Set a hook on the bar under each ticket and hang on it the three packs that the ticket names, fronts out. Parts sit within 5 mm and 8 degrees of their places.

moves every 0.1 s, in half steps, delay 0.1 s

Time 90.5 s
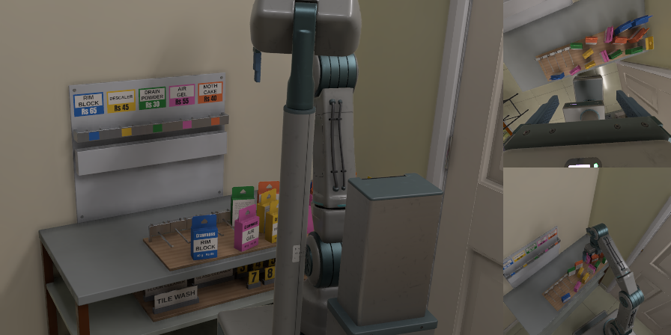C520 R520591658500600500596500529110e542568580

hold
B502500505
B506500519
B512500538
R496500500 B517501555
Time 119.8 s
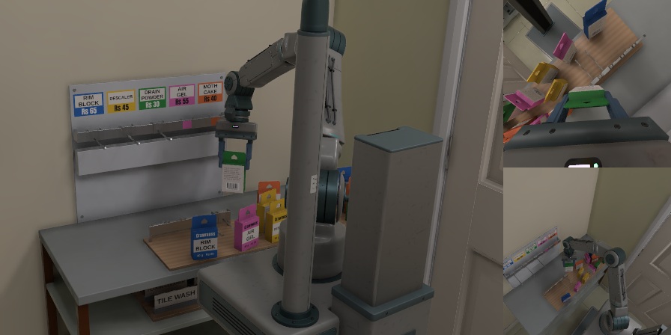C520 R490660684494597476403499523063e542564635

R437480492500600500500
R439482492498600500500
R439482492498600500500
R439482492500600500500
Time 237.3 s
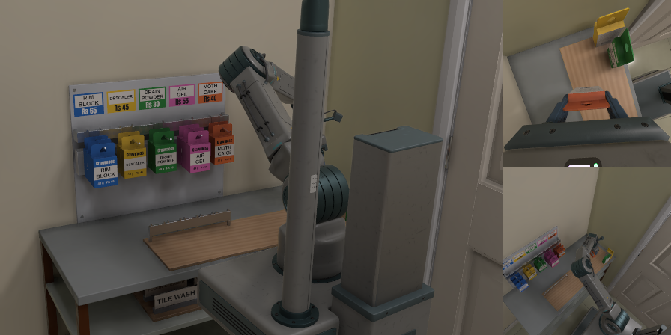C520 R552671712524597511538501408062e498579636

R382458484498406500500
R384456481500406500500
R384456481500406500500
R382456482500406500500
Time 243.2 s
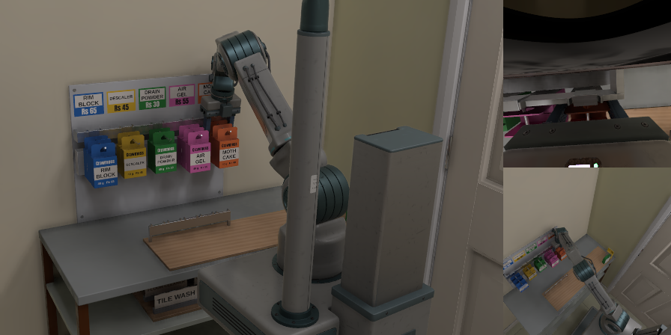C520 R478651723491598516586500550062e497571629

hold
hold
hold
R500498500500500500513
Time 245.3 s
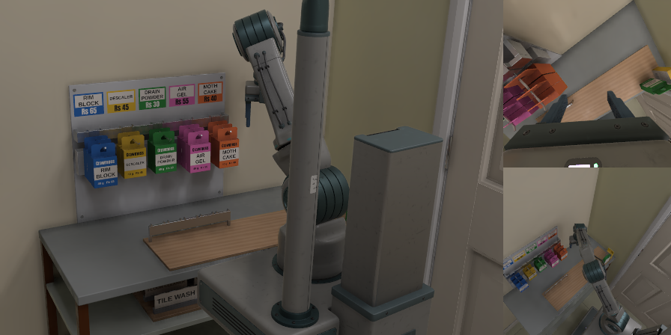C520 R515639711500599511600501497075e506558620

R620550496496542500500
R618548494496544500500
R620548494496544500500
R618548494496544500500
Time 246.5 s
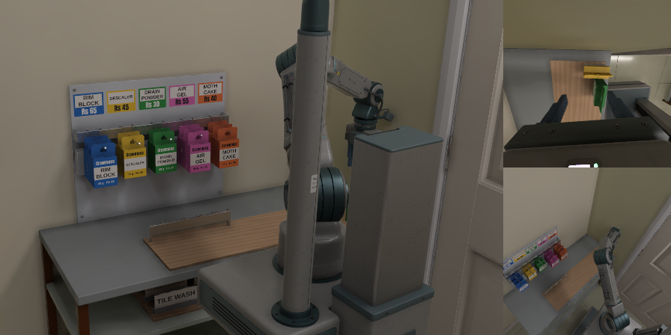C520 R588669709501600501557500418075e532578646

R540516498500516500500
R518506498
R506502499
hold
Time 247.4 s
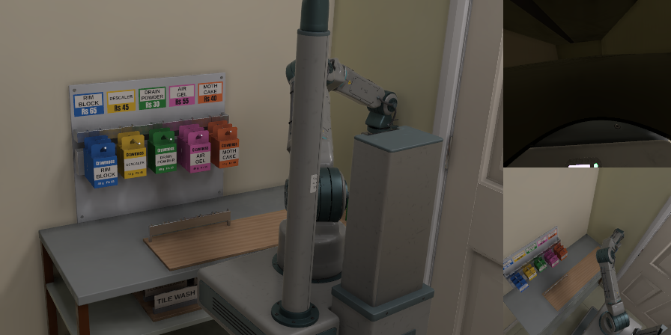C520 R596676709501600500549500413075e539585650

R500562500
R500540500500500500497
R500518500
R500506500500500500497
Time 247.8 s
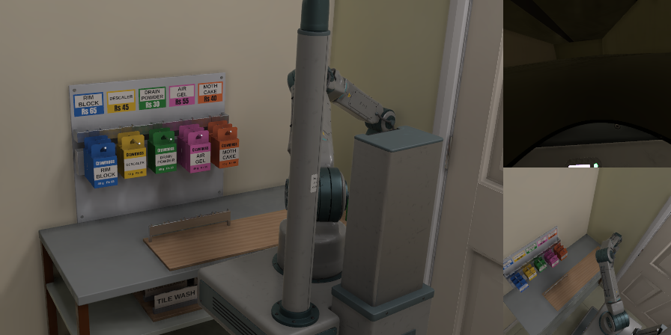C520 R596688709500600500549500413070e540590653

hold
R500500500500500500497
hold
R500500500500500500497
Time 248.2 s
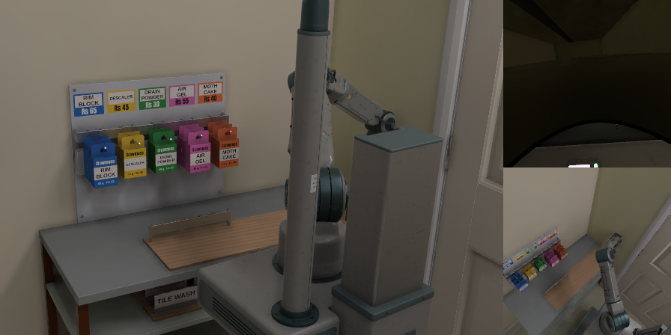C520 R596689709500600500549500413064e540591653

hold
R500498500
R500486500
R500468500
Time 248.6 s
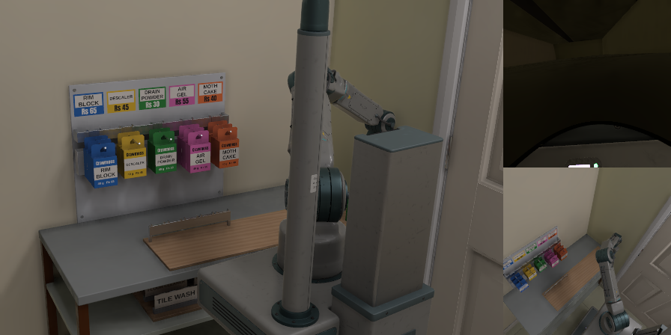C520 R596689709500600500549500413063e541591653

R500438498502504500500
R500410498500510500500e488462479
R498386498500518500500e486458477
R496376500500524500500e487454473
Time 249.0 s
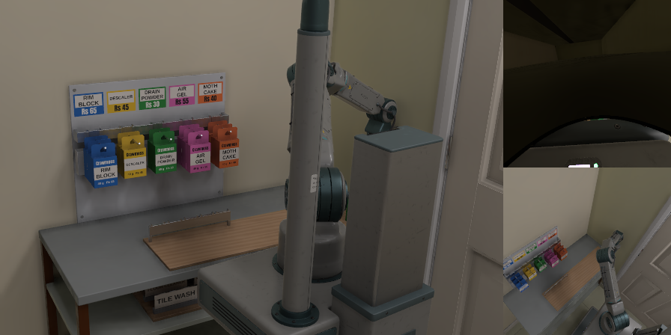C520 R596677709500600500546500411063e539585650

R486372497500528500500e483450470
R469378489500530500500e471450467
R438398482500532500500
R411422475500534502500
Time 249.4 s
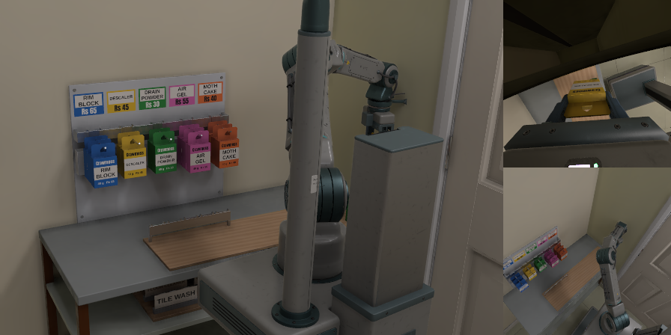C520 R593651708501600500528500404063e535575644

R390454469498534502500
R380480466498532500500
R374498466498530500500e408474449
R374504464500528500500e412480446
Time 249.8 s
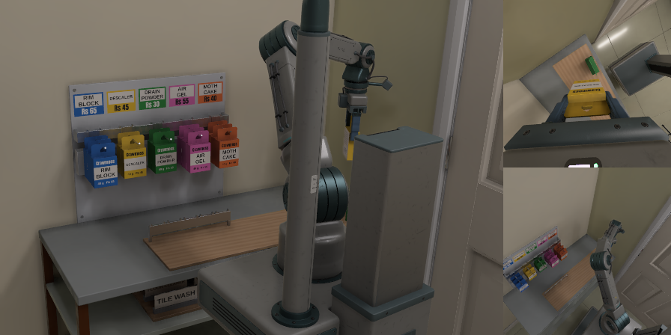C520 R572640702500600500504500400063e519565633

R376508464500528500500e418482444
R376508464498528500500e426486441
R376506466498528502500e430490441
R376506466498526502500e432494438
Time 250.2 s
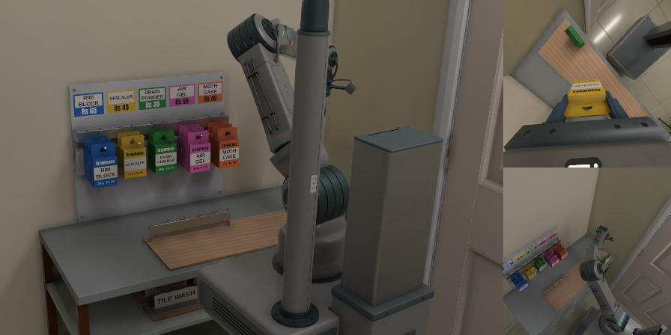C520 R546641694501600500484500401063e502561621

R376504464500526500500e434498438
R374506464500528500500e436504438
R374506466498528500500e438508440
R376506466498528500500e442512441
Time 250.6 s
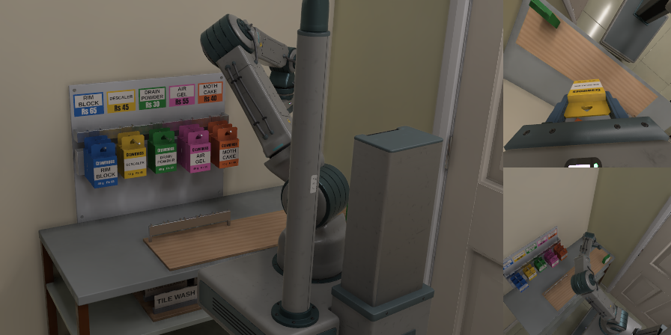C520 R520642687500600501465501406063e488560608

R376506466500528500500e444516441
R376508464500528500500e446520443
R376506464500528500500e450522447
R376506466498526502500e453526448
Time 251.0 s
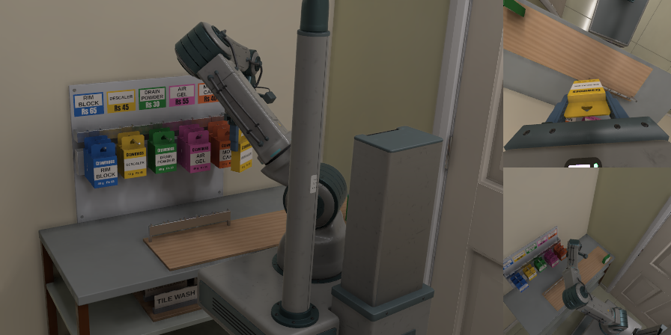C520 R494644679501600500446501416063e476564596

R374504466500526502500
R376506466500528500500
R376506464500528500500
R376506466498528500500
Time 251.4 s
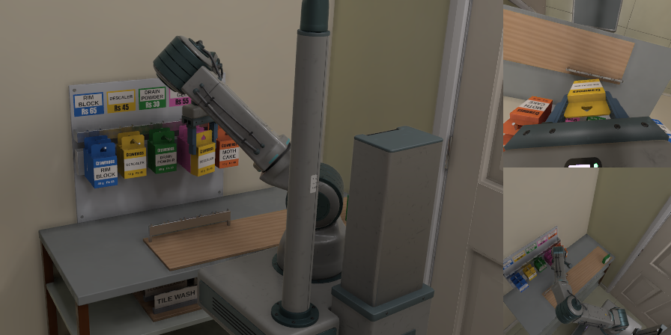C520 R468645671500600500431501428063e466569585

R378506470500526500500e465540473
R385508477500526502500e466544483
R402508490500522502500
R422508504500516500500
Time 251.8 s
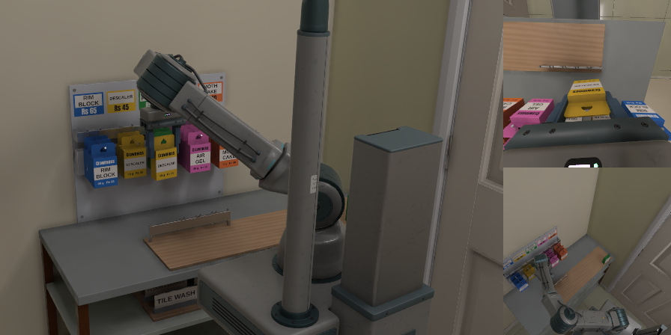C520 R442646665500600500418501442063e459578579

R451508513500510500500
R473506515
R491502511500502502500
hold
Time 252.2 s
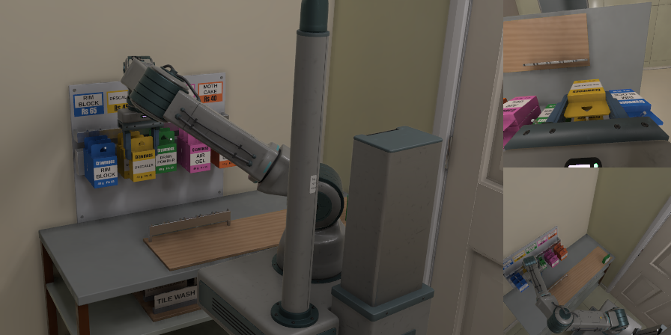C520 R431648666501600500414501449063e456583582

hold
hold
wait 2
R502498502
hold
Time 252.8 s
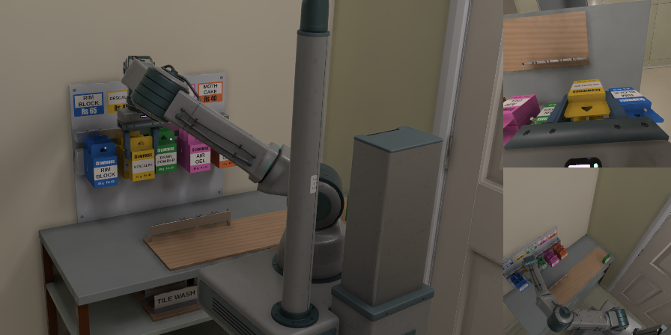C520 R430648667500600500414500450063e456583583

hold
hold
R495504509
R492508517
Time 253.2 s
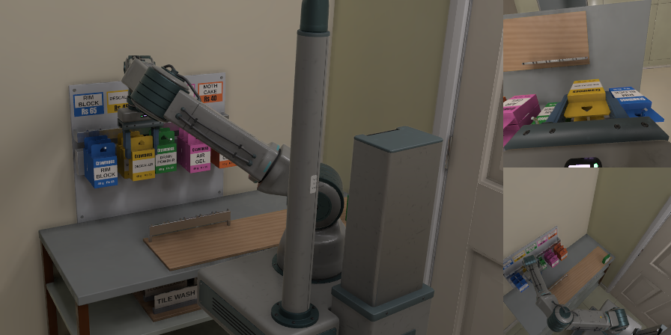C520 R430648667500600500414500450063e456583583

R488512523
R486512525
R486514525502500500500
R486512523
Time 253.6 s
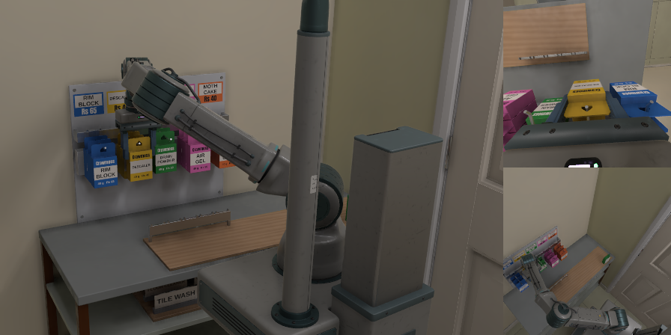C520 R428651672500600500414500450063e456586588

R489510515
R495506509
R498502504
hold
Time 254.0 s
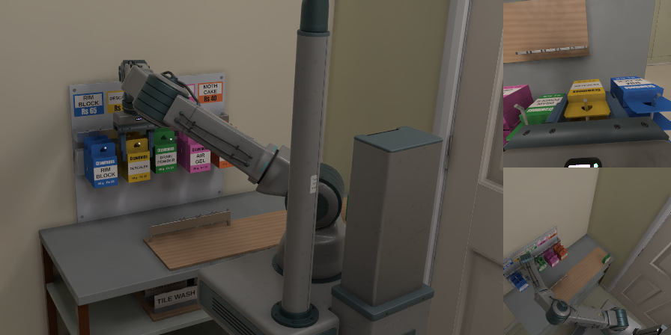C520 R426653675500600501414501450063e455589592

hold
hold
R500500500500500500512
hold
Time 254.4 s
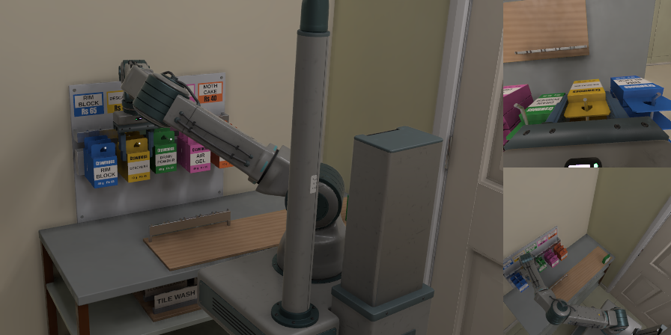C520 R426653675500600501414501450066e455589592

hold
hold
R506498495
R511494485
R523486464e498480458
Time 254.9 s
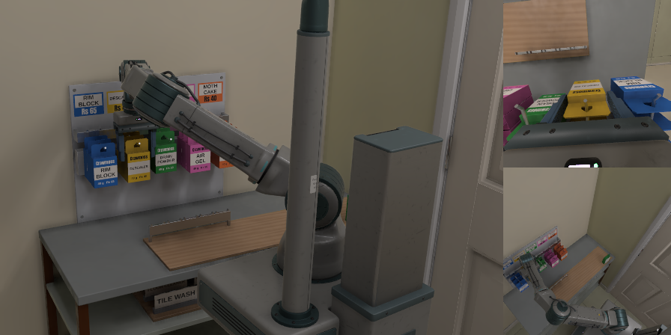C520 R426652674500600501414501450075e455589591

R538480440e501466432
R563478429e510452421
R590480433498500498500e521446428
R610490455496502498500e526452453
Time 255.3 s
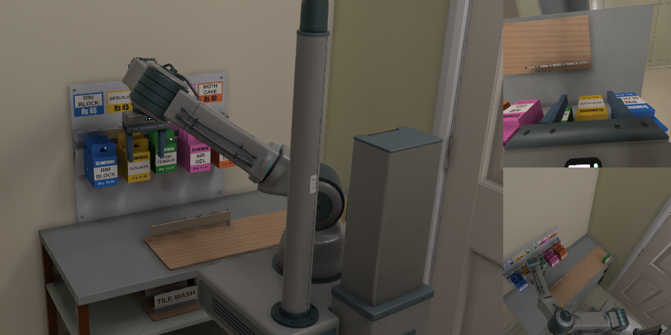C520 R436648662500600501414500450075e456582579

R621502484494502497500e523464488
R626512510494502497500e520474520
R625520528494500497500e516484543
R624522534493500495500
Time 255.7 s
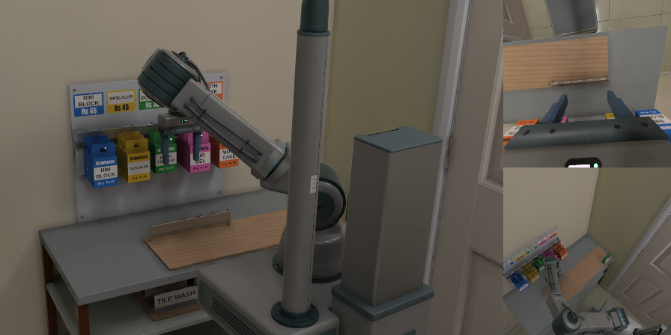C520 R461649660501600498413500451075e461573575

R622522536493502495500
R622522534496502496500
R622522534496502496500
R622522536496502496500e524506576
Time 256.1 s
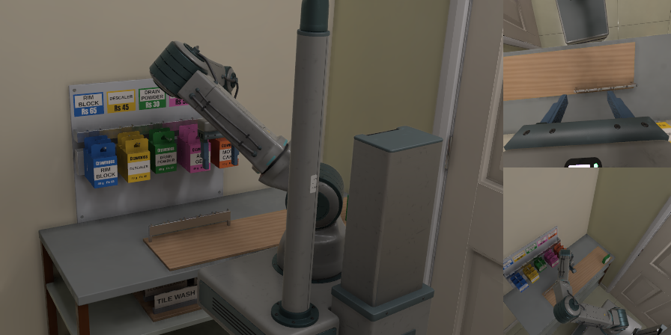C520 R487654668504600493413500451075e465572588

R620522536494502497500e526512582
R620522534494502497500e532514583
R622520534496502496500e539514585
R622520536496500496500
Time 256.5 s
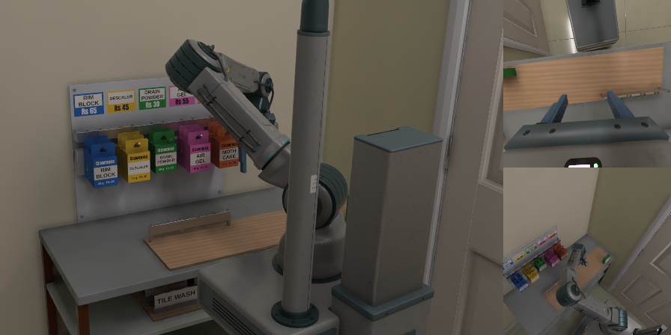C520 R512659675506599489412500453075e471573605

R622522536496500496500
R622522536496502496500
R620522536496502496500
R620522536496502496500e562536582
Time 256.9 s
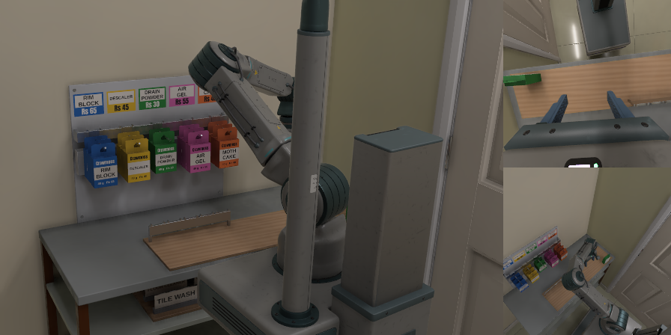C520 R537663683508599485412500453075e482577623

R622522534496502496500
R622520534494502497500
R622520534494500497500
R616520533496500496500
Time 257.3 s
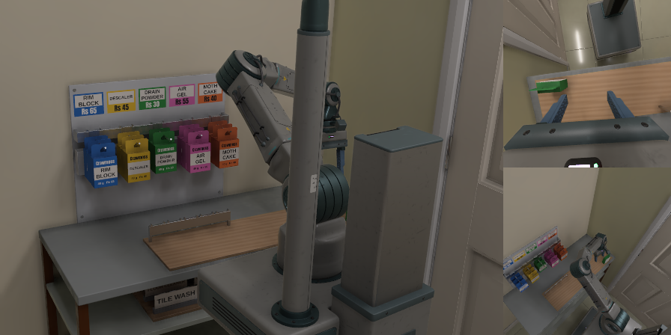C520 R563668691510598480411500454075e497584639

R603520530498502496500
R581514524498502496500e562538538
R554510517e541528524
R529504509
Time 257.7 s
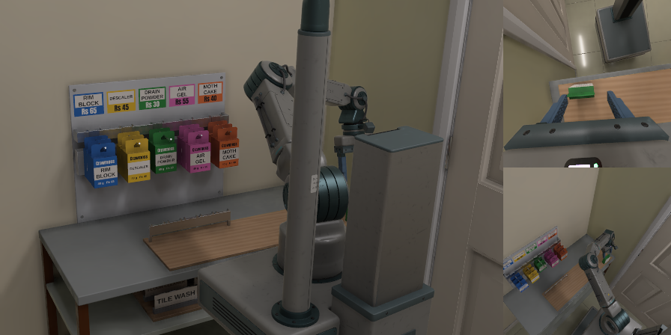C520 R582671696512597477411500455075e513592650

R510500503500500500500
hold
hold
hold
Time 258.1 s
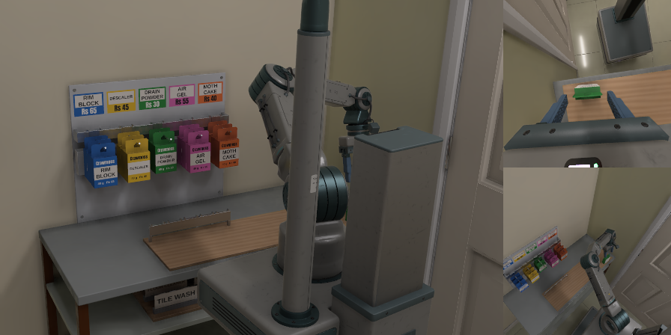C520 R585672697512597477411500455075e516594652

hold
hold
R500500498
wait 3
R500518500
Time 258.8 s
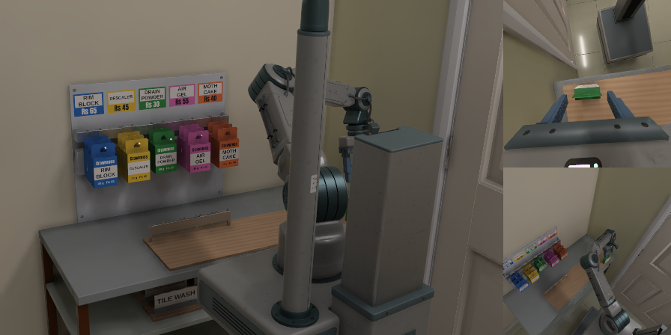C520 R585672697512597477411500455075e516594652

R500538500
R500564500
R502574500500500500497
R502564500
